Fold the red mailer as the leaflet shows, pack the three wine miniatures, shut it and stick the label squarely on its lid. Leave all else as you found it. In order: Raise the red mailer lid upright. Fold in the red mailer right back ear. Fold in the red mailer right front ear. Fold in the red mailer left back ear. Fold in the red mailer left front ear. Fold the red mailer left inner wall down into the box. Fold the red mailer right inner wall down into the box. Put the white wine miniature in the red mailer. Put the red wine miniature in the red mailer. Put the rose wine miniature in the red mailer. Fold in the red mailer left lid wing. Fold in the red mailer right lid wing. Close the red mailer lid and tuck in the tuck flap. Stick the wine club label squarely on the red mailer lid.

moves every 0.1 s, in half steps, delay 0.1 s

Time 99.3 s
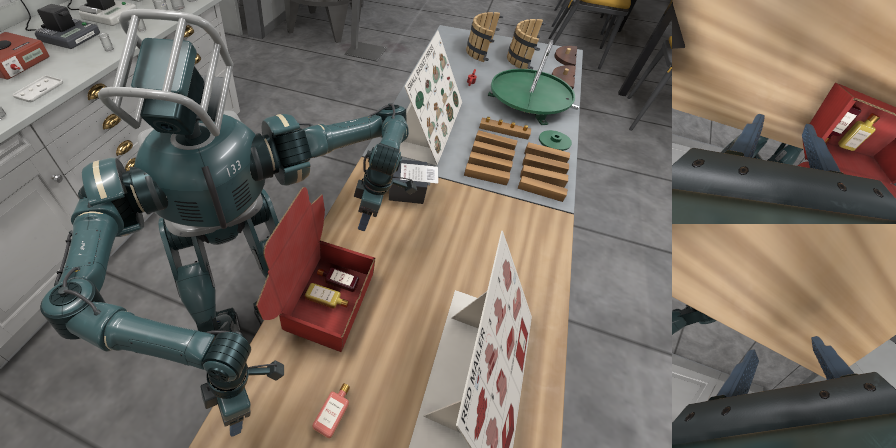C548 R452712314485598491548500412075e388661341 L520704436483598504478500403054e539673504

B516467573
B516466574
B516466574
B516467573
B515469569
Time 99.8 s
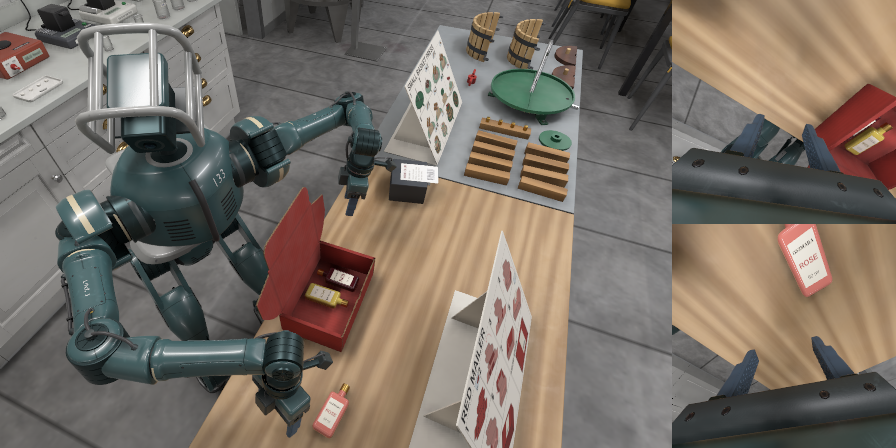C548 R477712313488598488570500429075e408661321 L509704449482598499505500400054e509673519

B513471563
B511474555
B509479546
B507484536
B505488526
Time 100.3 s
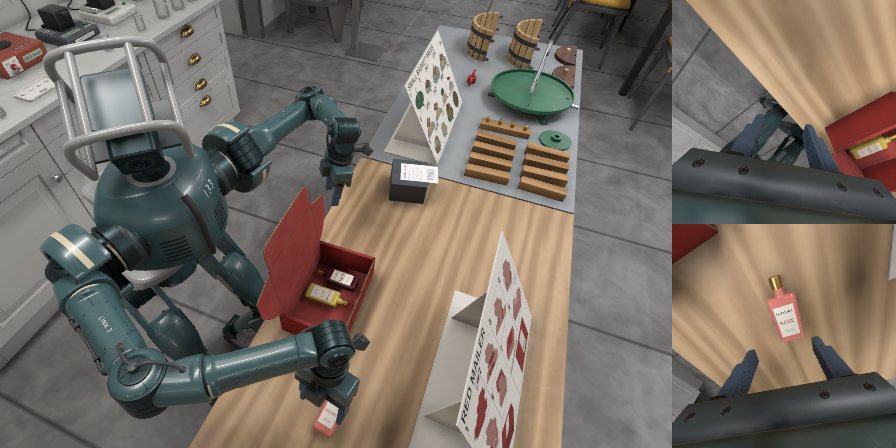C548 R496712317490598485584500445075e429661310 L498703456483598496526500404054e481673526

B503494513
hold
hold
hold
hold
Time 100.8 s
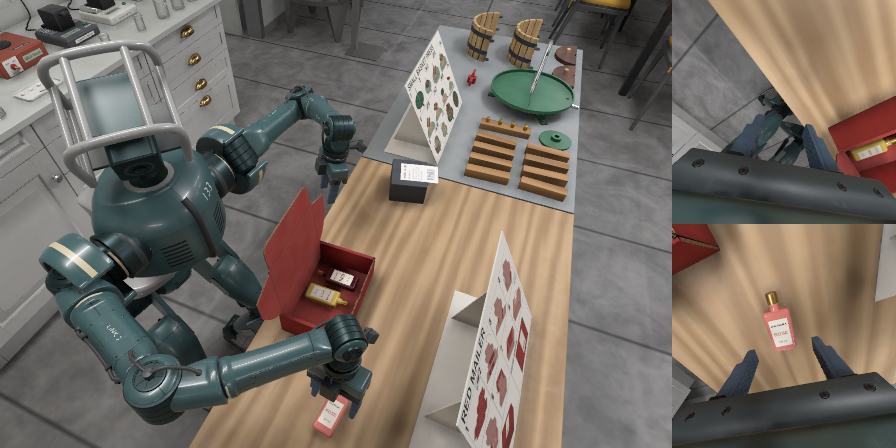C548 R502712319491598485587500451075e434661308 L495704458483598495533500405054e476673526

hold
hold
R495502496
R491502492
R492502492
hold
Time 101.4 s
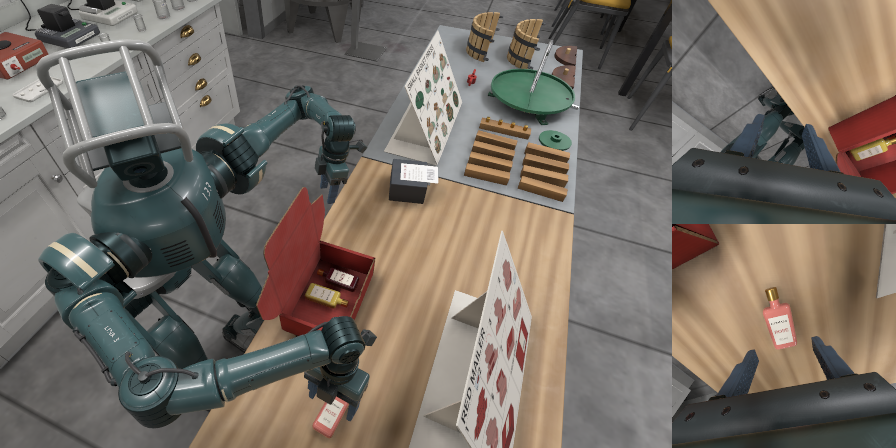C548 R500713318492598485587500451075e432661307 L495704458483598495533500405054e476673526

hold
R502536505
R503568508500500500491
R501572507
R501554503500500500460
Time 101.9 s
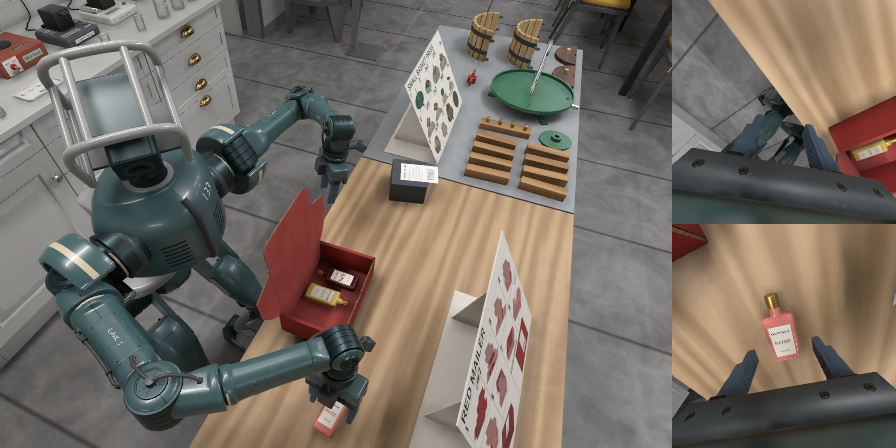C548 R501722319491598485587500451075e433664307 L495704458483598495533500405054e476673526

R499530502500500500460
R500510500500500500460
R500500500501500498460
R500498500500500500460
R500500500500500500460
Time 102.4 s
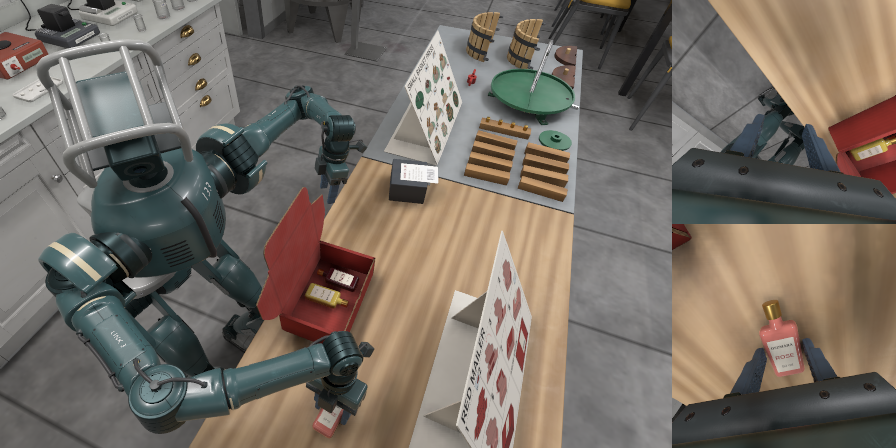C548 R500728319492598485587500451047e433668307 L495704458483598495533500405054e476673526

R500500500500500500490
R500500500500500500490
R500500500500500500490
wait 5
R498458504
R498414510
R497398518
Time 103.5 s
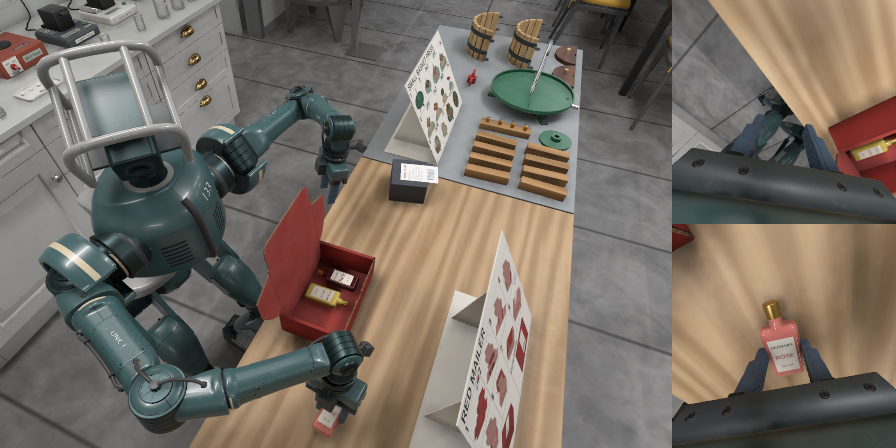C548 R500725319492598485587500451045e433667307 L495704458483598495533500405054e476673526

R495408526500504500500
R489432545500524500500
R485462565503546499500e511462520
R483488582503562497500e511470520
R481500592502574496500e512490518
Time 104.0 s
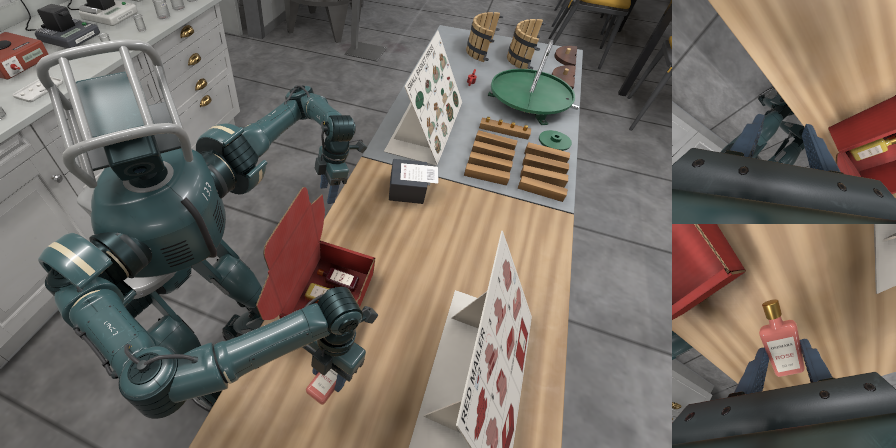C548 R498704330490599487577500436045e434655310 L495704458483598495533500405054e476673526

R479504595502580496500
R479504595503580497500
R479504595502580501500
R479504595501580503500
R481504596498580504500
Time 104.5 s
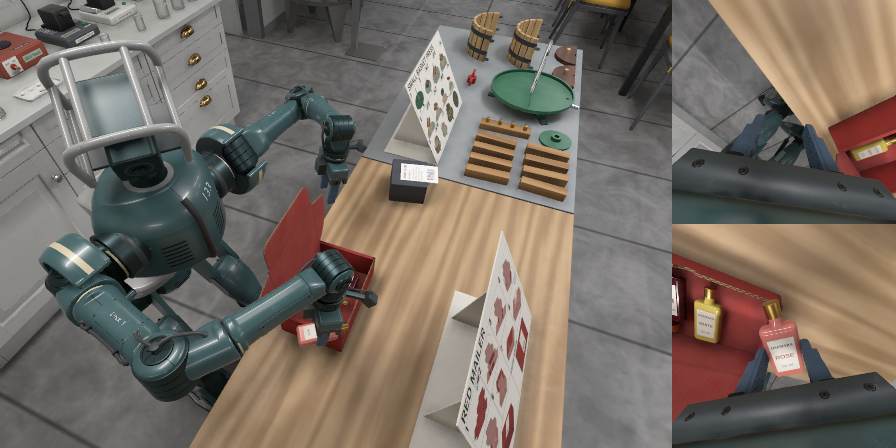C548 R493704356486599498514500401045e438654315 L495703458483598495533500405054e476673526

R482504588498574504500
R488502554501548503500
R496500516
hold
hold
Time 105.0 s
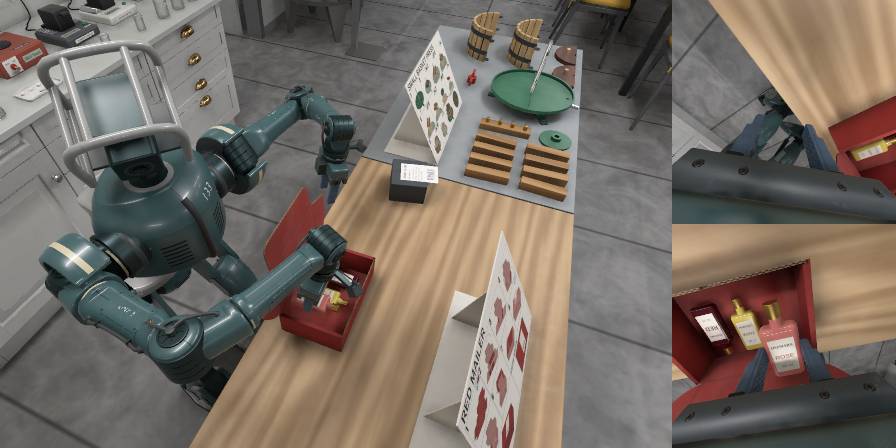C548 R489704374484598506464500407045e442653321 L495704458483598495532500405054e476673526

R498536506
R494572508
R495584507
R499574502
R500560500
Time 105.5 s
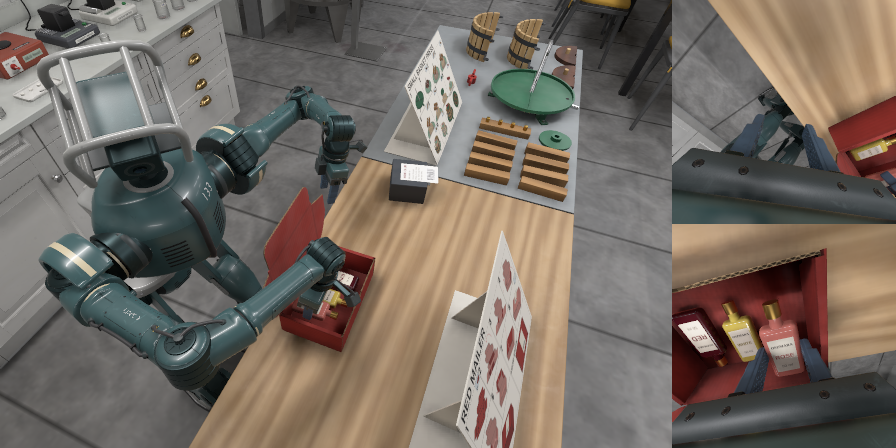C548 R488717375484598507464500407045e443659320 L495704458483598495533500405054e476673526

R500544500500500500510
R500524500500500500509
hold
hold
hold
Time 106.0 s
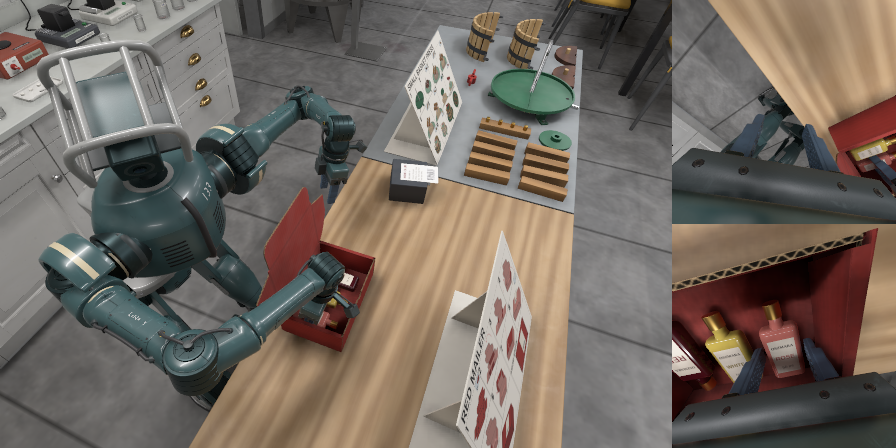C548 R488727375483598506464500407054e443664320 L495704458483598495533500405054e476673526

hold
R500454500 L497464481493530491500
R500410500501500498500 L495428461486560481497
R496396494502496494500 L494414454485570479500
R490406483505488489500 L494414454484570480500
R479428458509472473500 L494416454484570480500
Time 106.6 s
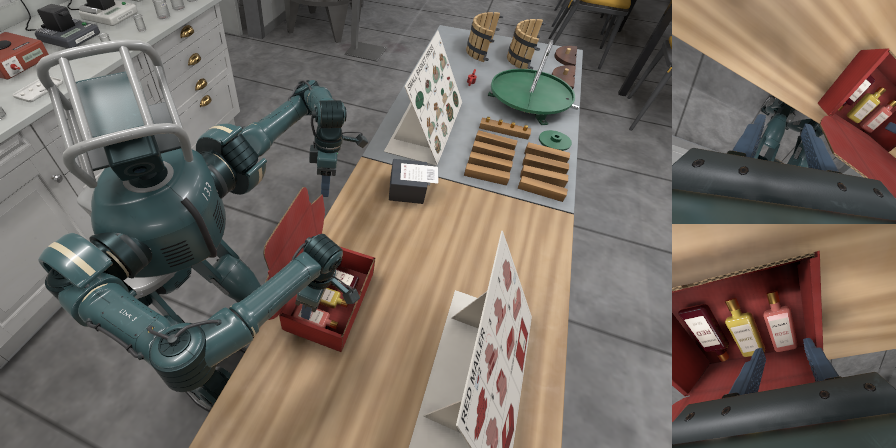C548 R488709374487599507466502406054e442657319 L494689450493599490490489401051e481666523

R467446434516458457503 L493416451484570480500
R462454425521452450500 L491414450484570480500
R461454427522450448500 L490416452483570480497e514446473
R461452429522450448500 L492416453483570478500
R459450428521450450500 L489418450483570478500
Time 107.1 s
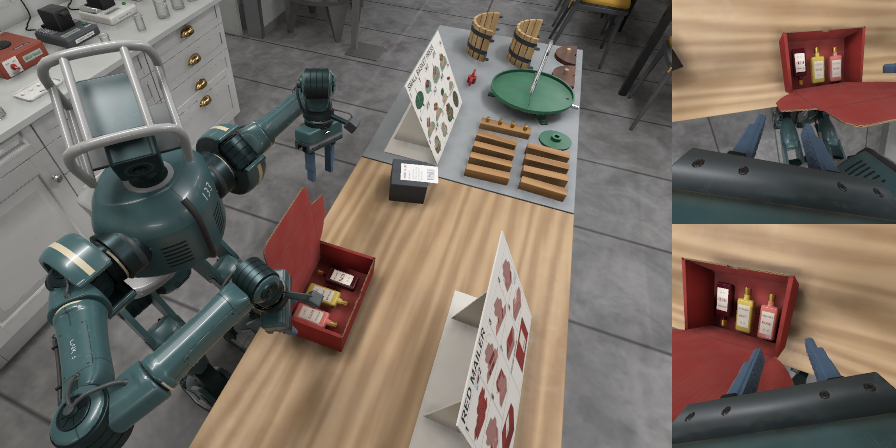C548 R479693356524594525512523403057e416656295 L492665437501597476428484432048e488652515

R459450428519450450500 L481440438484566480500
R456452436520450448500 L472464427486562483500
R447470460520450448500 L464484417487558484500
R440492492520450448503 L459496408487554484500e520464452
R430516527521450450500 L457500408487554484497e520464448
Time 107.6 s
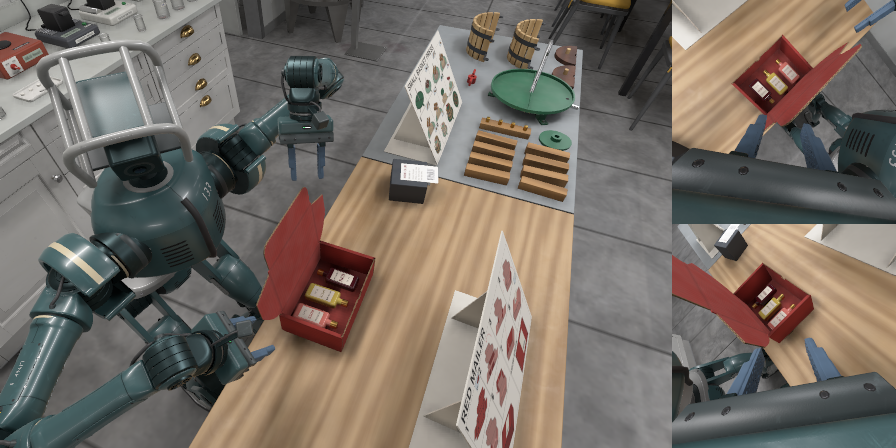C548 R467682341545571554560520423057e377670283 L486653420500593463402493482048e494640504

R421532549521450450500 L456500410487554484500e523468440
R420536555519452450500 L458500410487552486500e523474436
R423534552519456451500 L460500416487550486500e521480435
R451522533511472468500 L474500448491532490500e514488458
R482508512505488487500 L491500481
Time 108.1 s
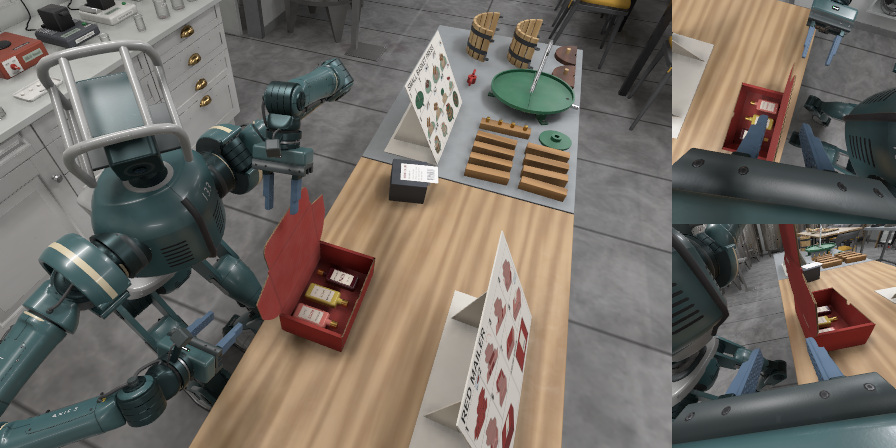C548 R445691352539535585592492461060e351675288 L474653394492588454407510535045e499632487

R498500504501496498500
L501500503499500502500
R500500500 L500500500
L500500500
hold
hold
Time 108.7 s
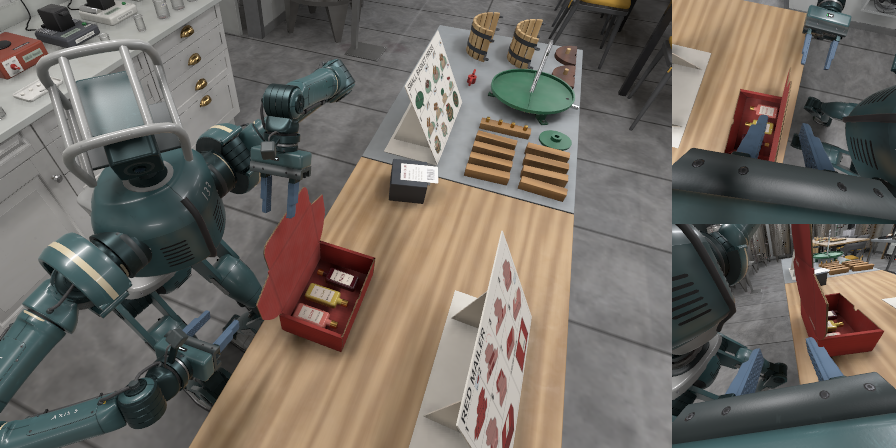C548 R444691353538534586593489464060e350675289 L473653393491588453407510536045e500631485

R499502502
hold
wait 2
L501534494500500500492
L501568487500500500485
L502580486
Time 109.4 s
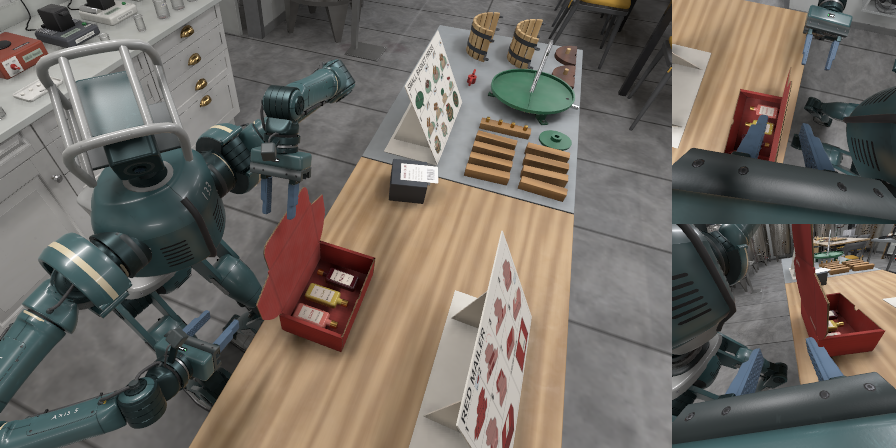C548 R444691354538534586593489464060e350675289 L473655392491588453407511536043e501632485

R502500501 L501574487500500500486
R507500509 L499546493
R513500521 L499514497500500500489
R515498526
R515498526 L500498500500500500489
